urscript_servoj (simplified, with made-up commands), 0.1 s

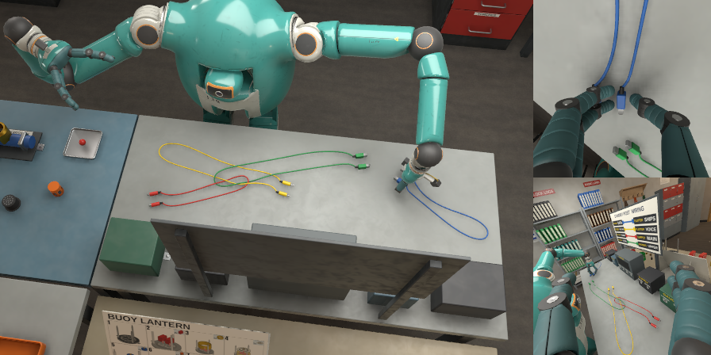R joints 35 60 49 119 -58 85 -84, 336 -296 442, 46 88 -14, 85 -48 -22, 126, tips 0 -75 146, 12 74 147, -12 74 147. L joints 53 108 -71 93 110 -68 143, 312 581 23, -12 -5 -99, 83 -55 -7, 20, tips 0 19 145, 12 -18 146, -12 -18 146. Torso joints 470. Base. Camera 1055 241 1469, -44 -6 -90, -12 99 -1
right: servoj([0.6058, 1.0468, 0.8514, 2.0724, -1.0101, 1.4863, -1.4686])
right: rq_move(0)
right: set_thumb([0.000, -0.075, 0.146])
right: set_index([0.012, 0.074, 0.147])
right: set_middle([-0.012, 0.074, 0.147])
left: servoj([0.9227, 1.8784, -1.2315, 1.6267, 1.9267, -1.1816, 2.4981])
left: rq_move(214)
left: set_thumb([0.000, 0.019, 0.145])
left: set_index([0.012, -0.018, 0.146])
left: set_middle([-0.012, -0.018, 0.146])
set_torso([0.470])
set_base([0.000, 0.000, 0.0000])

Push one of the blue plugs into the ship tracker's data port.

left: servoj([0.9178, 1.8721, -1.2342, 1.6243, 1.9237, -1.1737, 2.4997])
left: rq_move(213)
